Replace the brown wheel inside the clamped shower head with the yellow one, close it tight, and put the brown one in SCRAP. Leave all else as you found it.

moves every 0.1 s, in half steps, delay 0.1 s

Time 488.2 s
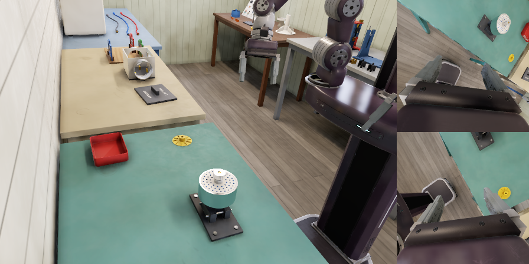C532 R558591476498590456400497498094e610494506 L607584380456590499437469571094e668492424

hold
R500494500 L500494500
R500484500e500484500 L500484500e500484500
R502468500e498468500 L502468500e498466498
R502456500e500456500 L502456500e500456500
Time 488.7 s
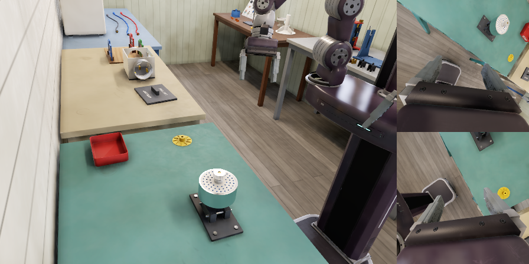C532 R558589476498590456400497498094e611493506 L607582380456590499437470571094e668491424

R502448500e506456500 L502448500e504458506
R502448502e506458500 L502448502e506460506
R500456502e502458500 L500456502e502458502
R500460500e498460500 L500460500e498460498
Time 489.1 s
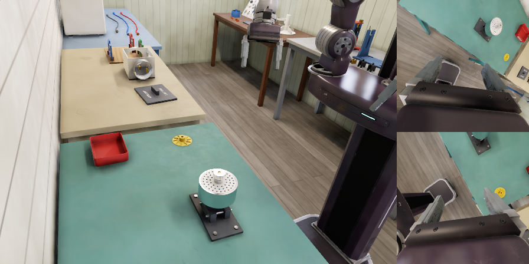C532 R558578476498590456400497498094e612483506 L607571380456590499437470571094e669482425

R500460498e500460500 L500460500e498460498
R502460500e500460500 L500460500e500460500
R502460500e500460500 L502460500e500460500
R502460500e498460500 L502460500e498460498
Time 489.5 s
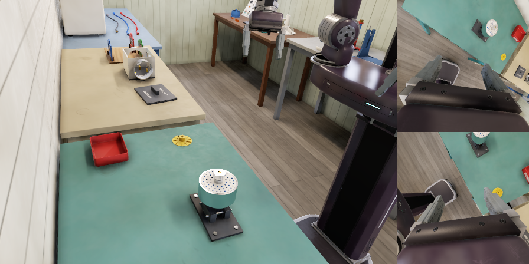C532 R558569476498590456400497498094e612474506 L607562380456590499437470571094e669473425

R500468500e492460499 L502468500e496458494
R500482500e490472499 L500482500e494470494
hold
hold
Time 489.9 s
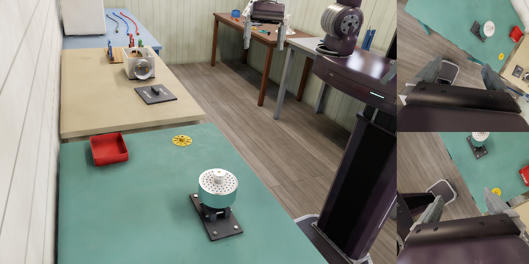C532 R558564476498590456400497498094e610466506 L607557380456590499437469571094e668465424

hold
hold
hold
B504499502
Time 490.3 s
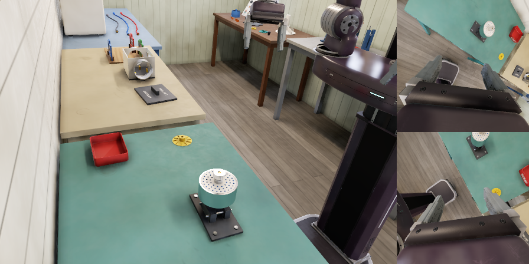C532 R558564476498590456400497498094e610466506 L607557380456590499437470571094e668465424

B514495506
B529490512
B542487517
B550484520
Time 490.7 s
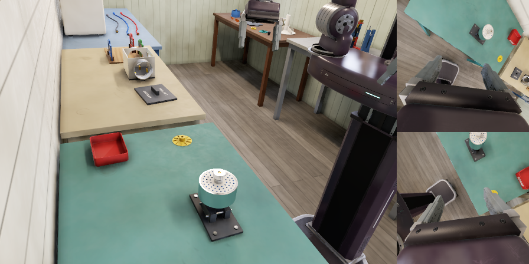C532 R551563473498590456400496495094e603466504 L602556378455589498435469569094e662465423

B552483521
R500498502 B548485520
B540488516
B527491511
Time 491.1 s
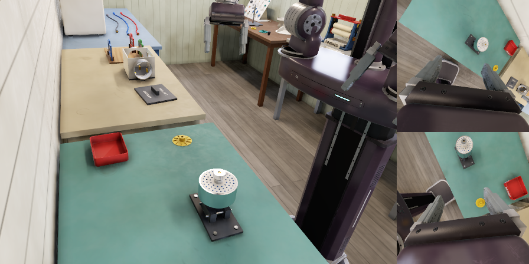C532 R525564462502590456401497489094e579466497 L582557370457590496431470565094e643465420

B512496505
hold
hold
hold
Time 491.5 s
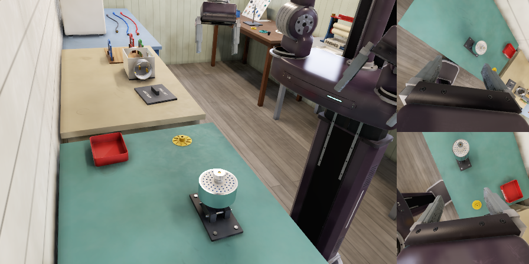C532 R522564460502590456401497488094e571466495 L580557369456590495430470564094e637465420

hold
hold
hold
hold
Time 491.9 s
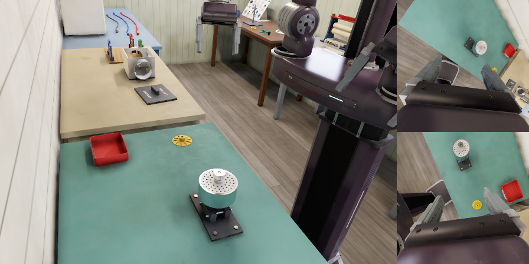C532 R521564459503590456401497488094e571466495 L580557369456590495430470564094e636465419

hold
R505520482494506502494 L491510507500510498497
R505546460486514503484 L475524514498520494493
R505564442480520504500 L461536517499528490500
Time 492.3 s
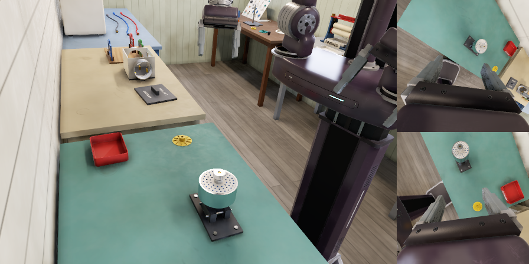C532 R522567457501588453401496491078e570467494 L578558370457590497433471568087e635465417

R507576434476524504491 L454542520497534490496
R509582435474524502500 L452544524497536490500
R511582435472524502490 L452544524497536490495
R511582435472524502500 L450546524495536490500
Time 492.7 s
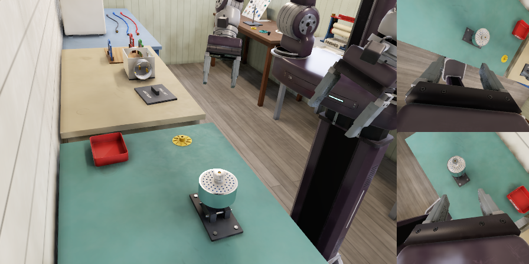C532 R524584442491579439401495509059e558473489 L568568374466594505450478583078e626466408

R511580437472524504491 L450548526495536490495
R511580439470524504500 L448550526495536492500
R509574442472520502496 L446548524495536492495
R508560454478516500500 L444550526495536490500
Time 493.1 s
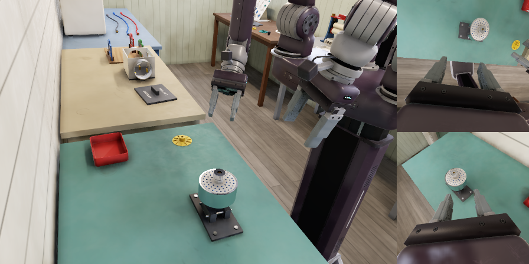C532 R525599430479566428403497525050e546493477 L558578379475596508470484594073e611471400

R508540471484512501500 L442552525493536489494
R507516489 L444554528493536491500
R506502498 L441556529493536491495
Re515504509 L436558527491536491500e454530500
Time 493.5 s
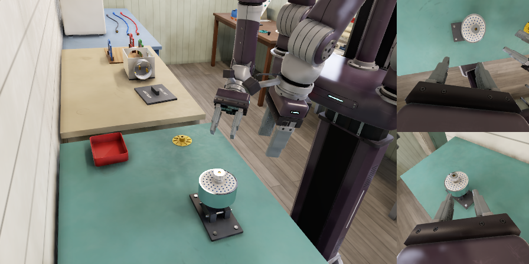C532 R526609423473558423406500533046e548507472 L544592385487599509499491600057e594480398

L434558525491536491494e423560512
L432560527489534491500
L436558525491532491497
L450546520492524493500
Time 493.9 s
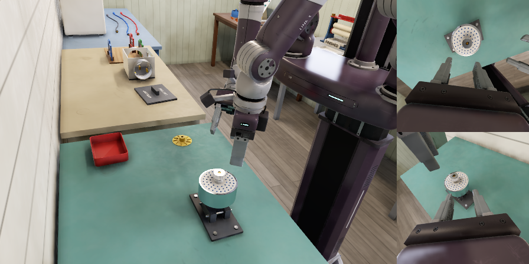C532 R526609423473558423406500533046e549507473 L529605391497600503524497597048e577493400

L465528513494520498500
L483514507496536502500
L496502502500556502500
L502498500502578500500
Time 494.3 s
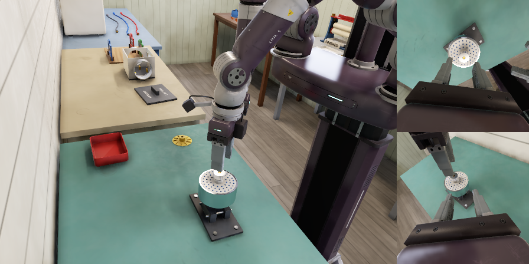C532 R526609423473558423406500533046e549507473 L522611394500600500548500588048e569502403

L502498500500594500500
L502500500500600502500
L502498500502602502500
L502498500502604500500
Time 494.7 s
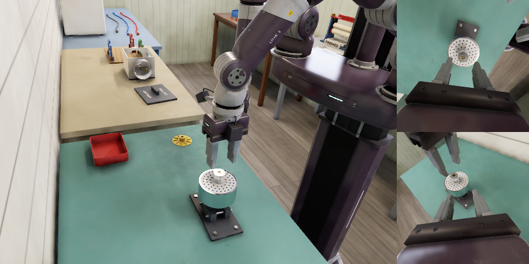C532 R526609423473558423406500533046e549507473 L522611394500600500593500536048e569502403

L502498500500604500500
L502498500500602500500
L502496500500602500500
L502498500500602500500
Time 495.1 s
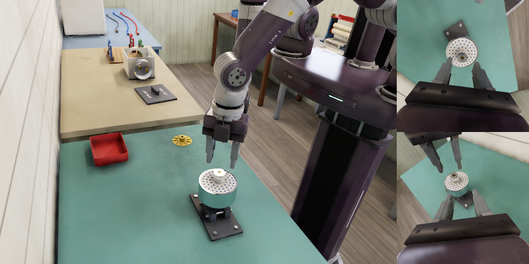C532 R526609423473558423406500533046e549507473 L522611394500600500592500460048e569502403

L502498500502604500500
L502498500502604500500
L504498500500604500500
L504498500500602500500
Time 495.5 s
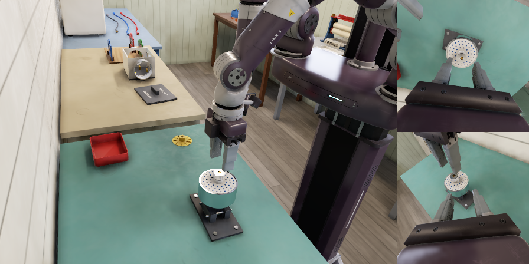C532 R526609423473558423406500533046e549507473 L522611394500600500536500407048e569502403

L502498500500602500500
L502498500500604500500
L502500500500600500500
L502500500500584500500
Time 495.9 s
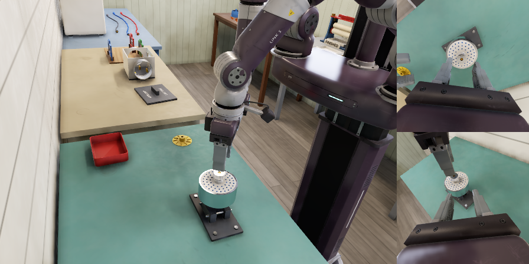C532 R526609423473558423406500533046e549507473 L522611394500600500460500408048e569502403

L502498500500566500500
L502498500500538500500
hold
hold
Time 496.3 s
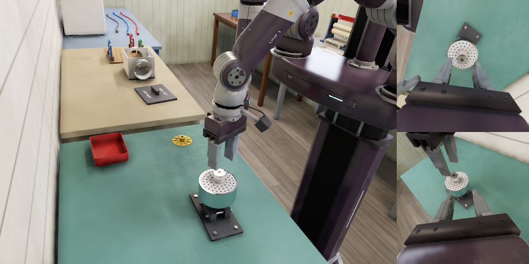C532 R526609423473558423406500533046e549507473 L522611394500600500427500432048e569502403

hold
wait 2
R504498500 L504496500
hold
hold
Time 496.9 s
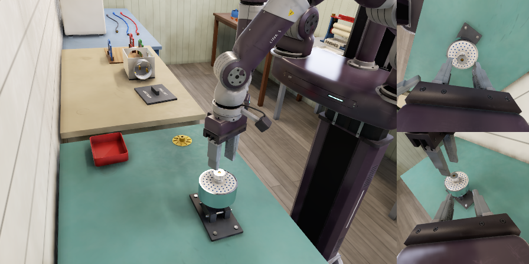C532 R526609423473558423406500533046e549507473 L522610394500600500427500431048e569502403

hold
L502522504500500500497
L500544506
L498548504
L500542502
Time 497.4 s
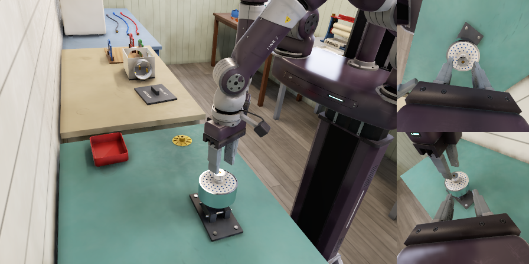C532 R527609423473558423406500533046e549507473 L522615394501600500427500431045e567506403

L502526502
L502508502
hold
L504500500
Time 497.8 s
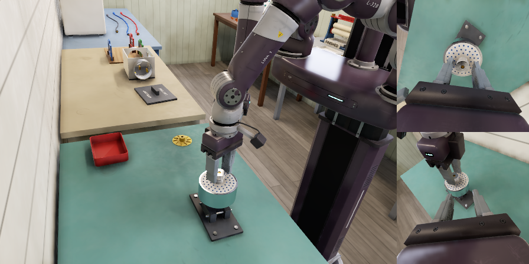C532 R526609423473558423406500533046e550507473 L522622395500600500427500431045e565510403

L502500500500500502460
L502498500502500500460
L502498500502500500472
L502498500500500500500
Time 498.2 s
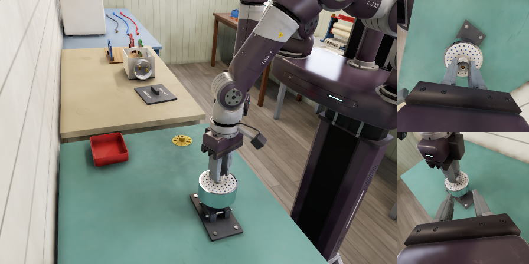C532 R526609423473558423406500533046e549507473 L522622395500600500427500431027e565510403

hold
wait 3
L502498500500472500500
L502498500500442500500
L502498500500416500500
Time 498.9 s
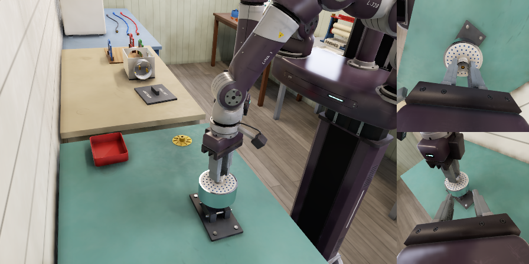C532 R526609423473558423406500533046e549507473 L522622395500600500433500426027e565510403

L502498500500400500500
L502498500500392500500
L502498500498390500500
L502498500498388500500
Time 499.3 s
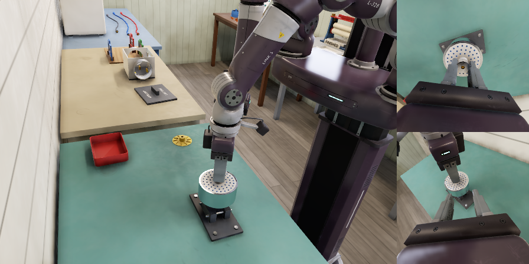C532 R526609423473558423406500533046e549507473 L522622395500600500498500400027e565510403

L502498500498390500500
L502498500498390500500
L502498500498390500500
L502496500498390498500
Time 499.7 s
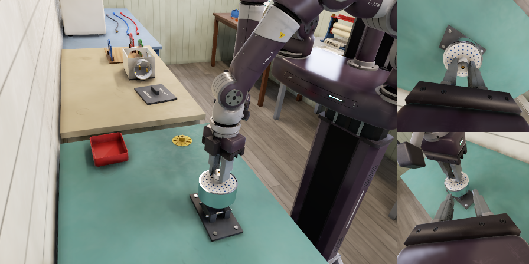C532 R527609423473558423406500533046e549507473 L522622395499600500573501432027e565510403

L502496500498388498500
L502498500498390500500
L502498500500390500500
L502498500500390498500
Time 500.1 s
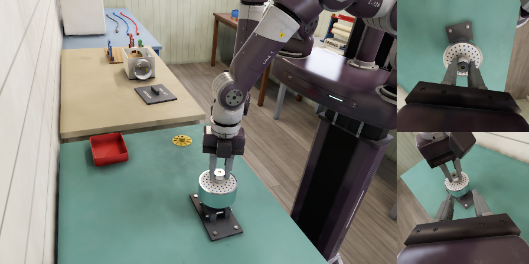C532 R527609423473558423406500533046e549507473 L522622395499600500600501508027e566510403

L502498500498390498500
L502498500498390498500
L502498500500392500500
L502498500500406500500
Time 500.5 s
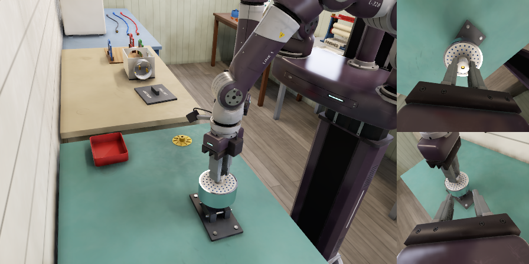C532 R527609423473558423406500533046e549507473 L522622395500600500561500579027e566510403

L502498500500430500500
L502498500500460500500
hold
hold
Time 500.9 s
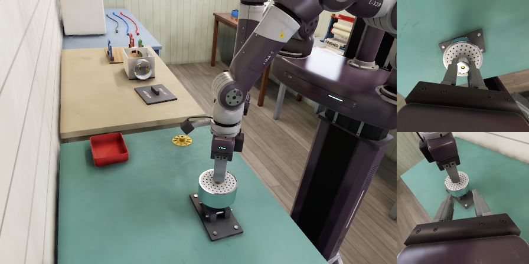C532 R527609423473558423406500533046e549507473 L522622395500600500512500599027e566510403

hold
L502498500500500500514
hold
hold
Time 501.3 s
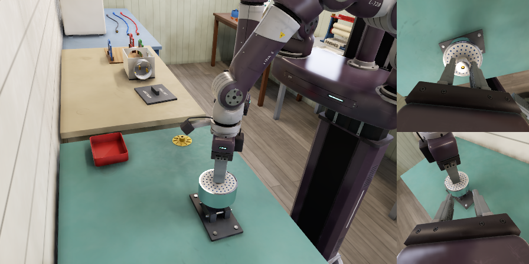C532 R527609423473558423406500533046e549507473 L522622395500600500512500599035e566510403

hold
L502498500500516500500
L502498500500542500500
L502498500500570500500
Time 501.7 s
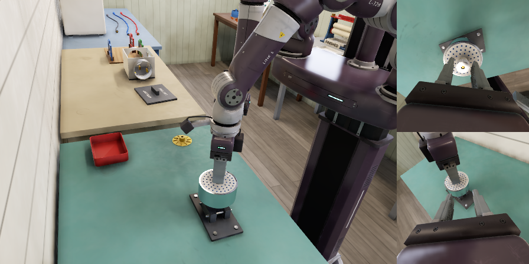C532 R526609423473558423406500533046e549507473 L522622395500600500521500598041e566510403

L504498500500592500500
L504498500500604500500
L502498500500608500500
L500498500502610500500
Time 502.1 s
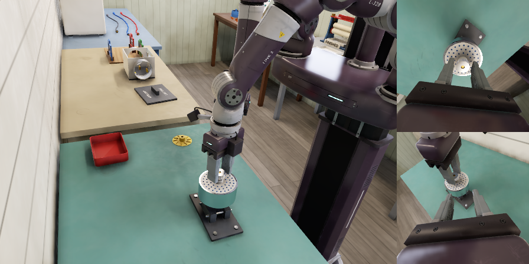C532 R526609423473558423406500533046e549507473 L522622395500600500579500561041e566510403

L502498500502610500500
L502498500500612500500
L502498500500610500500
L502498500502608500500
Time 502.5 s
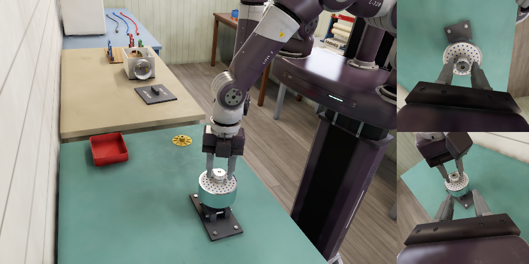C532 R526609423473558423406500533046e549507473 L522622395500600500598500482041e566510403

L502498500502608500500
L502498500500610500500
L502498500500610500500
L502498500502610500500
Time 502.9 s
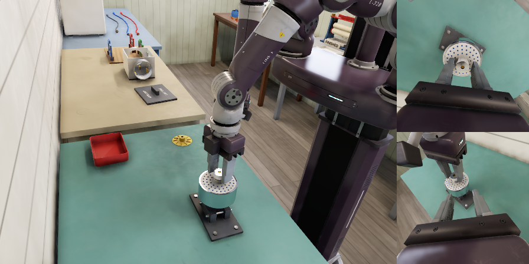C532 R526609423473558423406500533046e549507473 L522622395500600500553500415041e566511403

L502498500502610500500
L502498500500610502500
L502498500500608502500
L504498500500610500500
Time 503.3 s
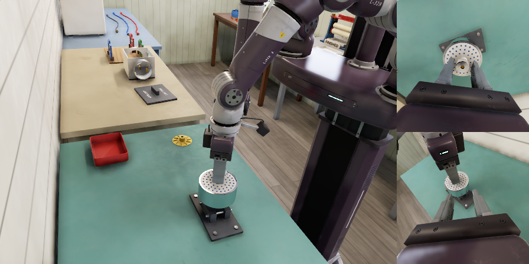C532 R526609423473558423406500533046e549507473 L522622394499600500473500404041e566510403

L502498500500610500500
L502500500500610500500
L502500500500610500500
L502498500500610500500
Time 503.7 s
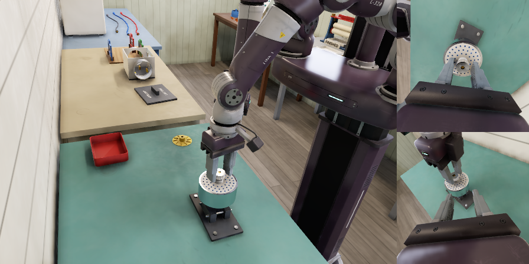C532 R526609423473558423406500533046e549507473 L522622394500600500411500455041e566511403

L502498500500610500500
L502498500502610500500
L502498500502610500500
L502498500500600502500
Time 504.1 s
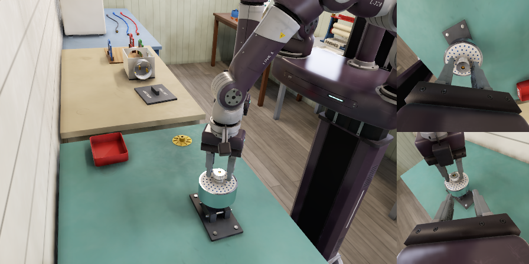C532 R527609423473558423406500533046e549507473 L522622394500600500407500536041e566511403

L502498500500582502500
L502498500500554500500
L502498500500524500500
hold
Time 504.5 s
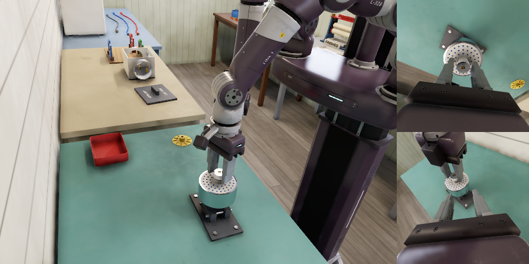C532 R527609423473558423406500533046e549507473 L522622394500600500436500577041e566511403

L502498500500500500500
L504498500500500500460
hold
hold
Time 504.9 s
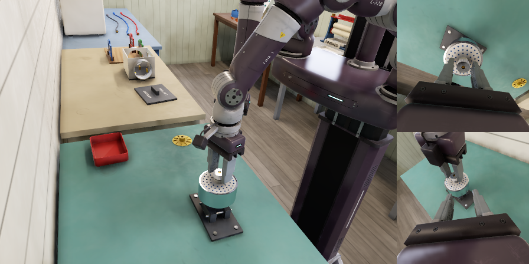C532 R526609423473558423406500533046e549507473 L522622395500600500438500579028e566511403

hold
L502498500500484500500
L502498500500458500500
L502498500500430500500
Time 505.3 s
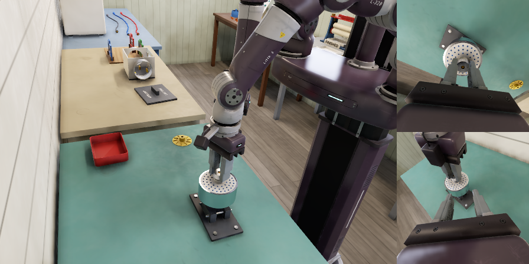C532 R526609423473558423406500533046e549507473 L522622395500600500431500573027e566511403

L502498500500408500500
L502498500500396500500
L502498498500390500500
L502498498500390500500
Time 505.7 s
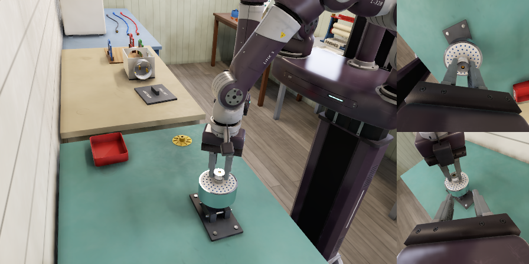C532 R526609423473558423406500533046e549507473 L522622395499600500401499511027e566511403

L502498498498390498500
R502498500 L502498500498390498500
L502498500500390500500
L502498500500390500500
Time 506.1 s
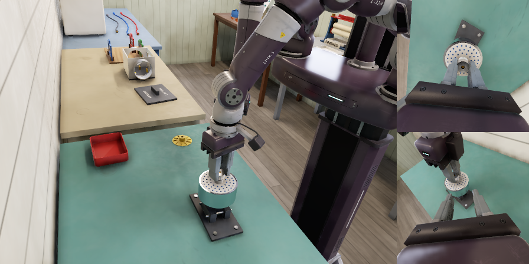C532 R526609423473558423406500533046e549507473 L522622395500600500425500434027e566511403

L502498498500390500500
L502498498500390500500
L502498500500390498500
L502498500500390498500
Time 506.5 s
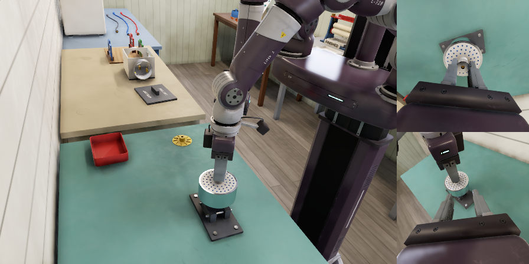C532 R526609423473558423406500533046e549507473 L522621395499600500499500400027e566511403

L502498500498390500500
L502498500498390500500
L502498498498390500500
L502498498498390498500
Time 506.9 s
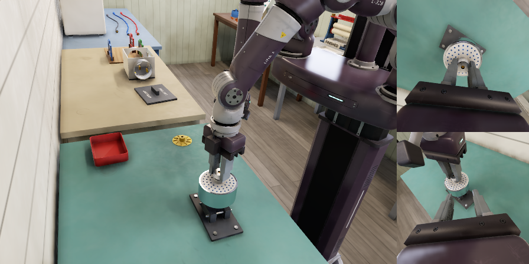C532 R526609423473558423406500533046e549507473 L522621395499600500573501432027e566511403

L502498498498390498500
L502498500498392500500
L502498500498390500500
L502498500498390500500
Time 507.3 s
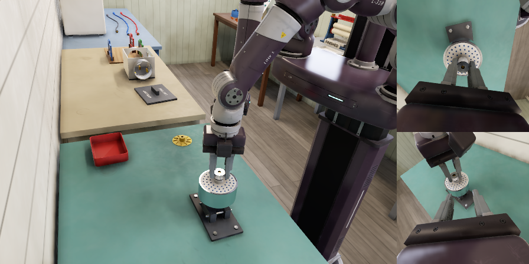C532 R526609423473558423406500533046e549507473 L522621395499600500600500508027e567511403

L502498500498390498500
L502498498498390498500
L502498500500390500500
L502498500500400500500
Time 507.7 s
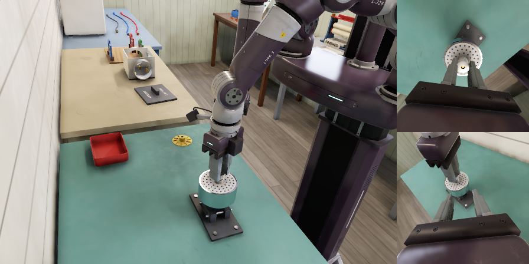C532 R526609423473558423406500533046e549507473 L522621395500600500561500579027e567511403

L502498500500416500500
L502498500500444500500
L502498500500474500500
hold
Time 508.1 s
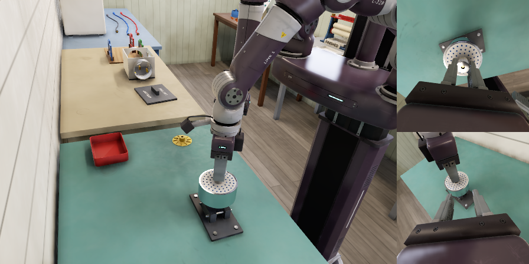C532 R526609423473558423406500533046e549507473 L522621395500600500513500599027e567511403

hold
L502498498500500500514
Le490498499
hold
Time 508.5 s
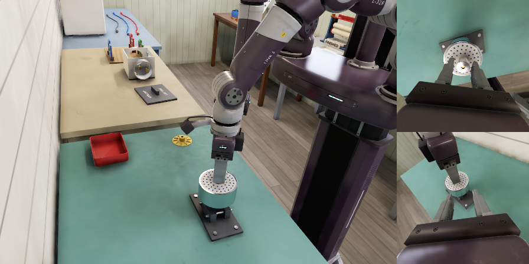C532 R526609423473558423406500533046e549507473 L522621394499600500511500599041e567511403

L504500502
L504500502500506500500
L504498500500528500500
L502498500500556500500
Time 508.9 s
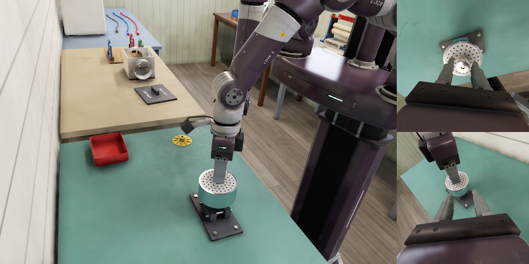C532 R526609423473558423406500533046e549507473 L522621395500600500516500599041e566510403

L502498500500582500500
L502498500500600500500
L502498500500608500500
L502498500500610500500
